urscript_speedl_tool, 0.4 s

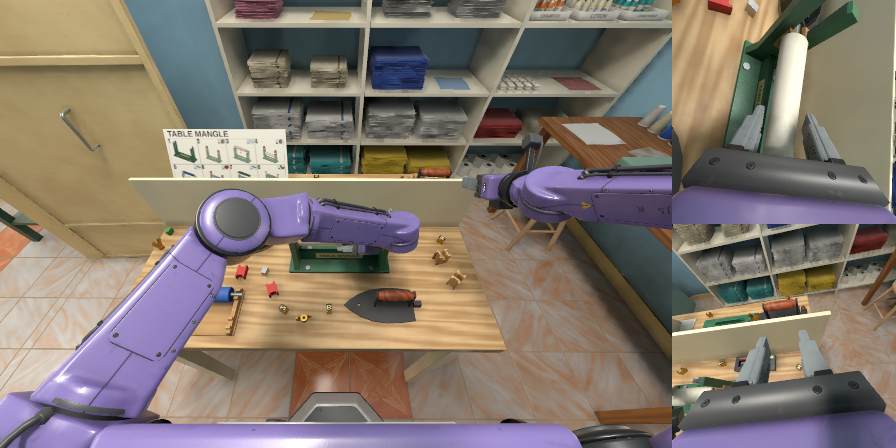R 348 400 467, -3 57 82, 100 0 4, 41. L 22 562 416, -55 70 45, 1 -53 85, 54. Base. Head 0 50. Camera 705, 0 77 64, 100 0 0

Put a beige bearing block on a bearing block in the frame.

speedl(in_tool([-0.202, -0.003, 0.008, -0.57, 0.04, 0.38]), a=5) # right
rq_move(133) # right
speedl(in_tool([0.146, 0.133, -0.066, -0.17, -0.08, 0.55]), a=5) # left
rq_move(107) # left
set_base([0.000, 0.000, 0.000])
set_head([0.00, 0.00])
